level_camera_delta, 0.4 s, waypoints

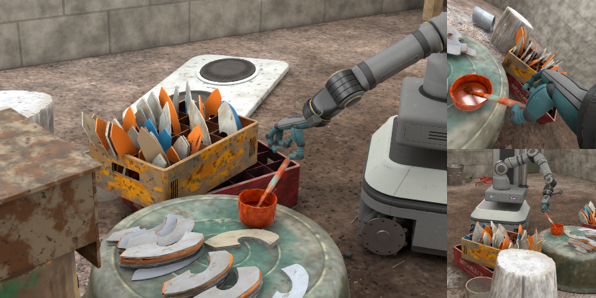R 147 698 1428, -14 98 -10, -74 -4 67, 21, tips 14 16 91, 14 62 92, 5 36 61. Camera 1025, 1 43 90, 100 -2 0

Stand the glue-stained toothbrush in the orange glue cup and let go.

R498472496500500500501t500500500i499500499m500500501
